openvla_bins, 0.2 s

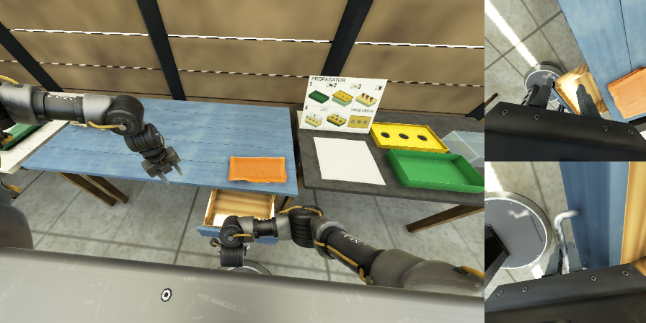R -24 380 722, 4 37 93, 11 -92 37, 12. L -271 60 636, 9 62 78, 77 -54 34, 46. Base. Head 5 52. Camera 1511, 0 -61 -79

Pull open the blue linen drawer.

127 134 124 128 128 128 0 128 128 128 128 128 128 107 128 128 128 128 128
